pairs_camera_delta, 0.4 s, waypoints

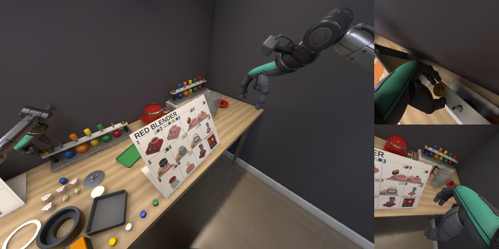R 218 -85 429, -1 78 62, -26 -60 76, 63, tips 15 7 125, 24 85 125, 6 85 125, -10 40 66, -22 39 59. L -664 122 581, 0 77 64, 97 -17 20, 36, tips 15 -21 124, 24 -73 125, 6 -73 125, -10 -40 66, -21 -39 60. Base. Head 0 36. Camera 571, 0 -78 -63

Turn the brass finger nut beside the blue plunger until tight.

R: position x=+0 y=+0 z=-1 grip=+1 thumb thumb_x=+0 thumb_y=+0 thumb_z=+0 index index_x=+0 index_y=+0 index_z=+0 middle middle_x=+0 middle_y=+0 middle_z=+0 ring ring_x=+0 ring_y=+0 ring_z=+0 little little_x=+0 little_y=+0 little_z=+0 | L: position x=-1 y=+1 z=-1 rotation rx=+0.0 ry=+0.1 rz=+0.1 grip=-6 thumb thumb_x=+0 thumb_y=-5 thumb_z=+0 index index_x=+0 index_y=+5 index_z=+0 middle middle_x=+0 middle_y=+4 middle_z=+0 ring ring_x=+0 ring_y=+0 ring_z=+0 little little_x=+0 little_y=+0 little_z=+0 | base forward=+0 left=+0 turn_left=+0.0 | head pan=-0.2 tilt=-0.2
